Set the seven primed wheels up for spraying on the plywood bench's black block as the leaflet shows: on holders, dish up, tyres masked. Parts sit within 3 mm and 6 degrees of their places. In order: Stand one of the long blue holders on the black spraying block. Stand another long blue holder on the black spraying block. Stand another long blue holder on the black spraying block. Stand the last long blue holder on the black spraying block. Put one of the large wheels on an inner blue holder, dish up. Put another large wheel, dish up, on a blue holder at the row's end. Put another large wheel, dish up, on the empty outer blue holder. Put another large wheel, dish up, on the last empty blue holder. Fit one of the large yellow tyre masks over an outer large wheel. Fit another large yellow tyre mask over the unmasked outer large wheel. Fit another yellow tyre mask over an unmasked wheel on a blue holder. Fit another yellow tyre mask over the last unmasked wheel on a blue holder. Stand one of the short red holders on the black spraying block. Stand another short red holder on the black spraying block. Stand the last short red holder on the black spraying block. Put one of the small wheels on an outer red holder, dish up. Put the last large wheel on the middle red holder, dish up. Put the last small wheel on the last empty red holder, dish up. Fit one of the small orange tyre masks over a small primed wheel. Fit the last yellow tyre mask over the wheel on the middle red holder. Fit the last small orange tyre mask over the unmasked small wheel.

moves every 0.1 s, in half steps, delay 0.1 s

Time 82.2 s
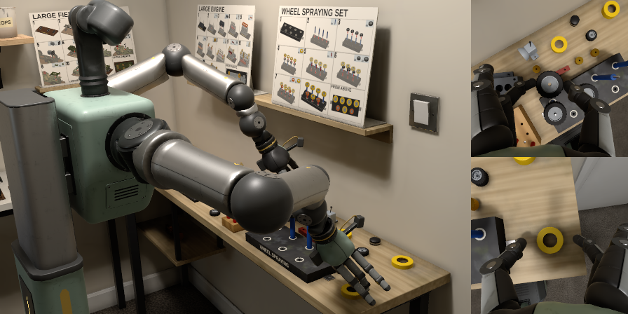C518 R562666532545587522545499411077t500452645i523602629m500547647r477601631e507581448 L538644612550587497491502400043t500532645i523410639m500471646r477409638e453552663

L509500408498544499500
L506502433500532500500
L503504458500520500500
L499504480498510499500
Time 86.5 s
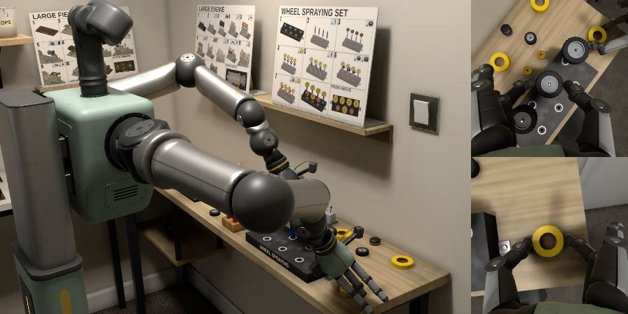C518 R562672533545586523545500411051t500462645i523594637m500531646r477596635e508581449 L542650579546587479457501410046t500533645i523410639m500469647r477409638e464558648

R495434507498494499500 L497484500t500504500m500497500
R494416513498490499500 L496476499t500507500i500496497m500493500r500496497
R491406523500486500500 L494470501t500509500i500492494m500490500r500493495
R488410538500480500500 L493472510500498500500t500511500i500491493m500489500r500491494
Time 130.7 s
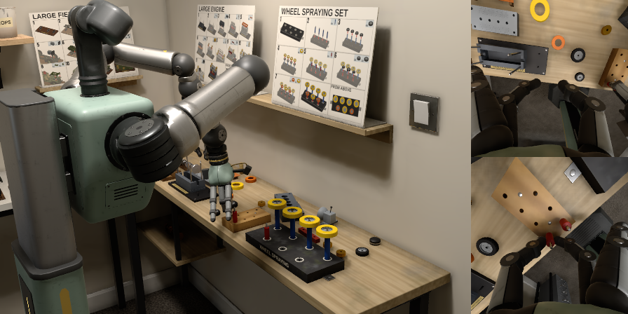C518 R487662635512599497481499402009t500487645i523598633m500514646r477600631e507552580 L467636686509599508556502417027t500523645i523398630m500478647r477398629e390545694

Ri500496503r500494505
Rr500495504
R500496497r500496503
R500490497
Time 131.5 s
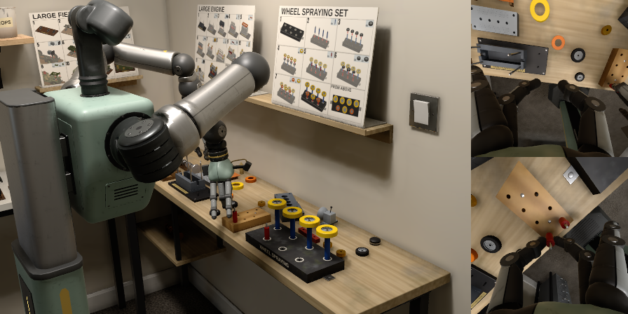C518 R487659635512599497481499402008t500487644i523590640m500513646r477589640e507550579 L467636686509599508556502417027t500523645i523398630m500478647r477398629e390545694

R510424483500494500500
R524422463500492500500i500496502
R536432442500488500500i500494503 L501498496
R547452426499486502500
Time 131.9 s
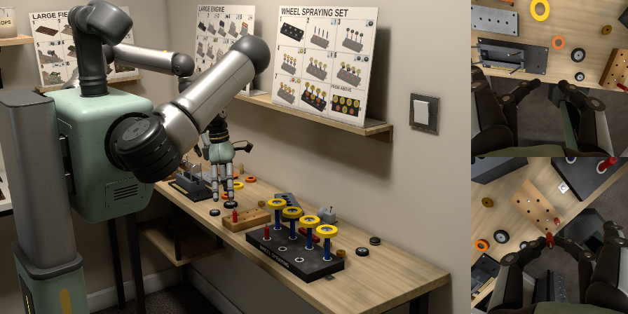C518 R490642631512599497485499401008t500487644i523588640m500513646r477589640e508539571 L467636687509599508556501417027t500523645i523398630m500478647r477398629e390545694

R552476416499484502500i500494503
R557496413498484499500i500495502
R554508416498484499500e538492422
R550514423499486502500
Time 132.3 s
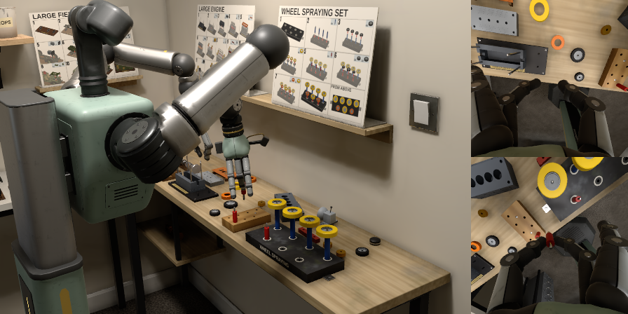C518 R500636617512599499495499400008t500487644i523581643m500513646r477589640e518533553 L467636686509599508556502417027t500523645i523398630m500478647r477398629e390545694

R548518421500486500500
R550524418500484500500
R556530414498484499500
R554538416498484499500e527522424
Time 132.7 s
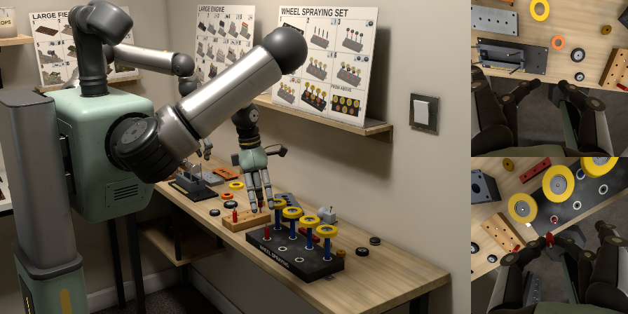C518 R513640598512599501508500400008t500487644i523578645m500513646r477589640e526534535 L467636686509599508556501417027t500523645i523398630m500478647r477398629e390545694

R545544426500486500500e523526433
R533546443500490500500e519530452
R521542463498492499500e517530475
R510530483e514528490
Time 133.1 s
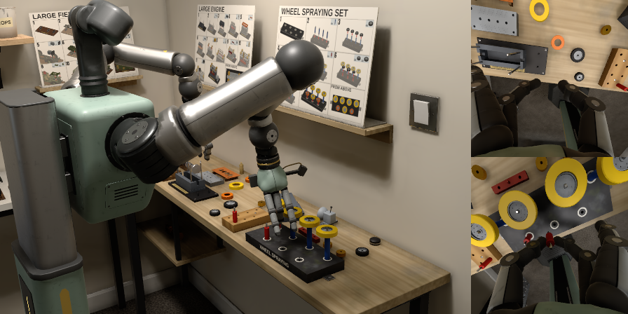C518 R523650582512599502519499402008t500487644i523578645m500513646r477589640e531540521 L467636686509599508556502417027t500523645i523398630m500478647r477398629e390545694

R502516494e511522498
R500506497500500500500
hold
hold
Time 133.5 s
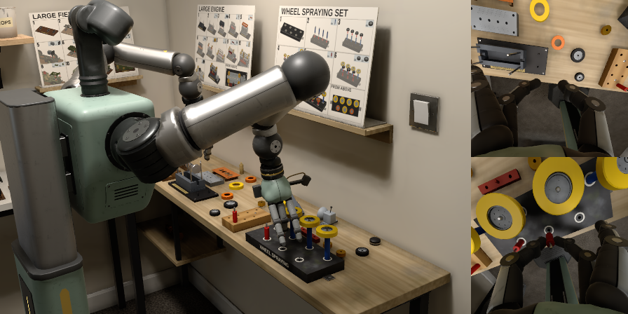C518 R524654580512599501521499402008t500487644i523578645m500513646r477589640e533544519 L467636686509599508556502417027t500523645i523398630m500478647r477398629e390545694

hold
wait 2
R497498500
hold
hold
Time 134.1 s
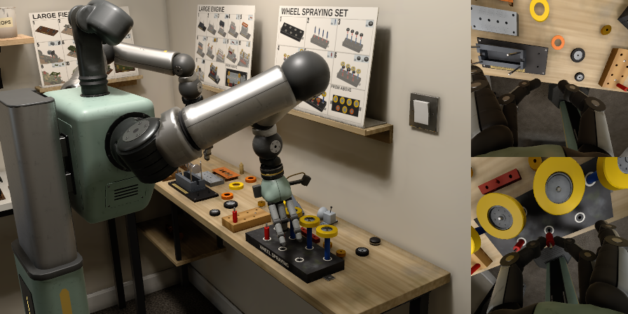C518 R524654580512599501521499402008t500487644i523578645m500513646r477589640e533544519 L467636686509599508556502417027t500523645i523398630m500478647r477398629e390545694

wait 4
R500504497
R502508497
R502510497
R500510497
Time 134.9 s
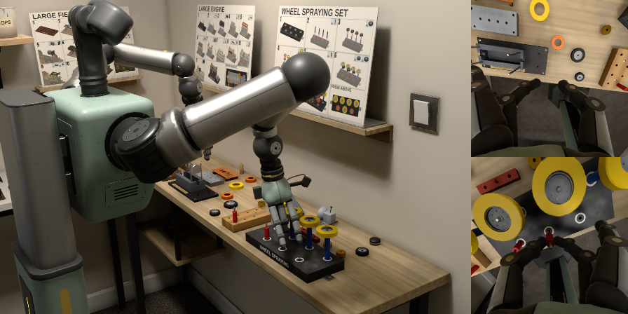C518 R525655580512599501521499402008t500487644i523578645m500513646r477589640e534545519 L467636686509599508556502417027t500523645i523398630m500478647r477398629e390545694

R500510497
R498510499
R498508499
hold
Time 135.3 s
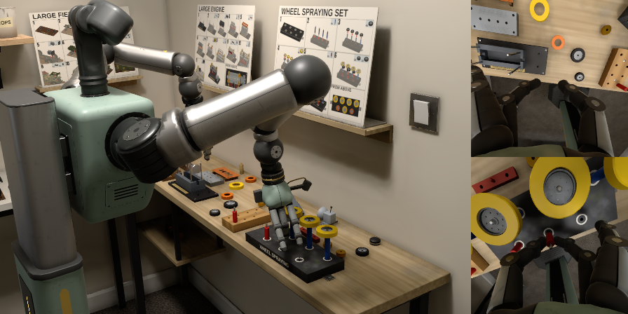C518 R525658580512599501521499402008t500487644i523578645m500513646r477589640e534546520 L467636686509599508556502417027t500523645i523398630m500478647r477398629e390545694

hold
hold
R498506499
R497516500e509520501
R499520502e510530502
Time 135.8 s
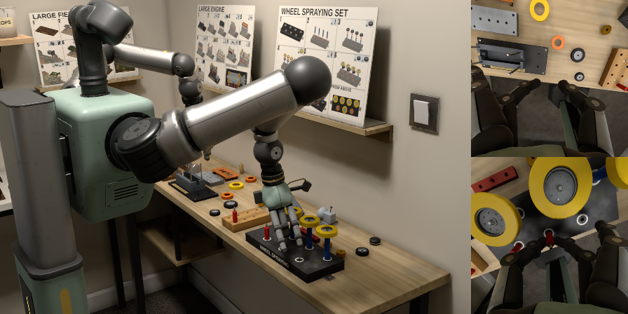C518 R525659580512599501521499402008t500487644i523578645m500513646r477589640e535547520 L467636686509599508556502417027t500523645i523398630m500478647r477398629e390545694

R499516502e510528502
R498508499
hold
hold
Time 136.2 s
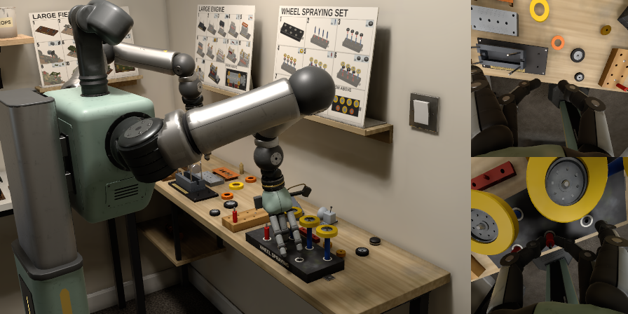C518 R525662581512599501520499402008t500487644i523578645m500513646r477589640e536552521 L467636686509599508556502417027t500523645i523398630m500478647r477398629e390545694

hold
R498498499t500507497i500499500m500490496
R500496500t500502499i500499500m500496499
Rt500499500i500501500m500501500
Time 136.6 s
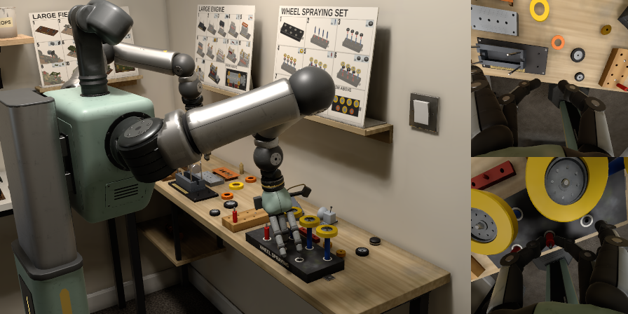C518 R525662581512599501520499402008t500487644i523578645m500513646r477589640e536552521 L467636686509599508556502417027t500523645i523398630m500478647r477398629e390545694

R498494499i500501500
R498488499t500499500
R498478499t500499500m500501500
R498462499t500497500m500503500
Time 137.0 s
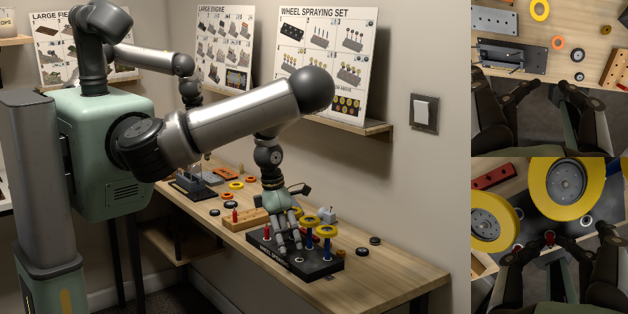C518 R525661581512599501520499402012t500486645i523579645m500515646r477589640e536551521 L467636686509599508556502417027t500523645i523398630m500478647r477398629e390545694

R500452497t500491500i500508496m500507500r500504497
R497464500t500489500i500514492m500510500r500509493
R491480509t500488500i500514492m500511500
R475482532500498500500t500491500i500513491m500507500r500506495
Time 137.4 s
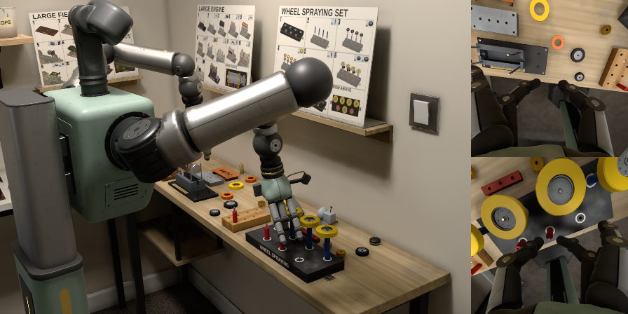C518 R525654581513599502521499402020t500481645i523582643m500519646r477590639e535547518 L467636686509599508556502417027t500523645i523398630m500478647r477398629e390545694

R460478557500494500500i500511492r500504497
R446478577500492500500i500509493r500504497e480480587
R441480583500494500500e475484595
R441482581500494500500i500503497r500504496e473488591
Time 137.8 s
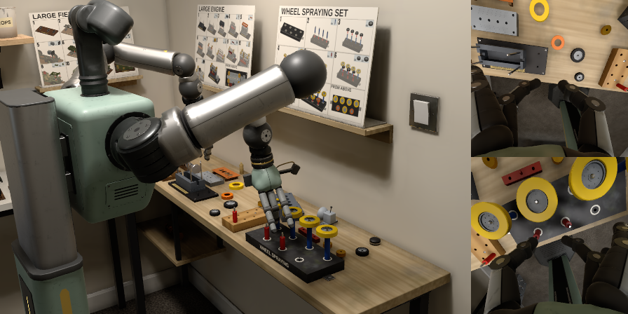C518 R517649592512599502524499403039t500471645i523599632m500527646r477595636e532544530 L467636686509599508556502417027t500523645i523398630m500478647r477398629e390545694

R445486574500494500500r500504496e471494582
R444490576502494501500e467498582
R442494582502494501500r500507493
R442504582502494501500r500508493
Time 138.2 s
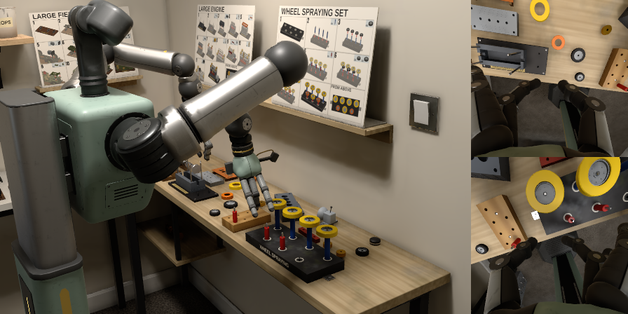C518 R504646610512599502528498404039t500471645i523602629m500528646r477597634e525542549 L467636686509599508556502417027t500523645i523398630m500478647r477398629e390545694

R443516577503492500500
R460524553501494498500r500504496
R479526527r500501499
R491522509
